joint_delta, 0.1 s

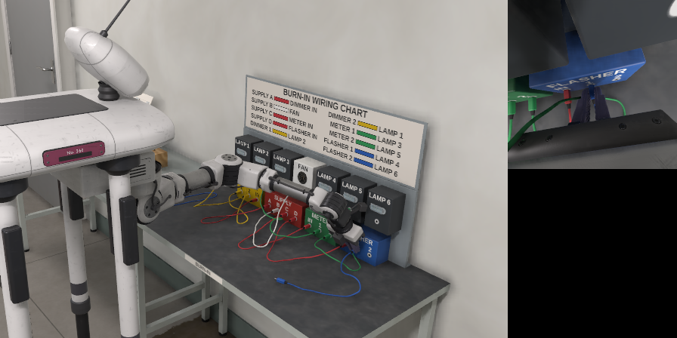R joints -15 91 97 86 -57 -75 -79, 869 -268 46, 56 1 -83, 2 -100 -1, 10. Torso joints 595. Camera -460 -1277 922, 62 70 -35, 76 -65 4

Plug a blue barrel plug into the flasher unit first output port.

R500499501499503502500514
